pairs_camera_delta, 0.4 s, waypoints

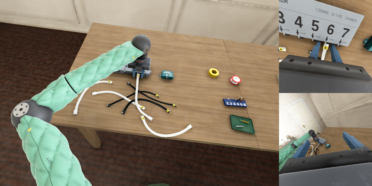R 540 -149 543, -78 -53 35, 60 -45 66, 110. L -8 -101 819, -8 54 84, 99 13 1, 34. Camera 660, 8 -54 -84

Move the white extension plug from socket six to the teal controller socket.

R: position x=+0 y=+0 z=+0 rotation rx=+0.0 ry=+0.0 rz=+0.0 | L: position x=+0 y=+1 z=-1 grip=-34
